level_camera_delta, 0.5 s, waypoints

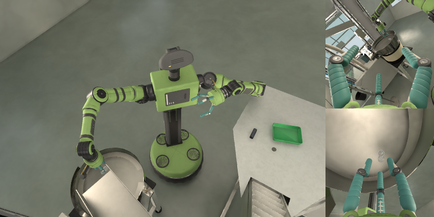R -412 1124 423, 1 100 0, -99 1 -14, 42. L 112 940 665, -90 10 -43, -41 17 90, 102. Camera 1160, -6 82 58, 100 7 0

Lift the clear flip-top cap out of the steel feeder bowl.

R506552526501502502500 L500500499500500500500
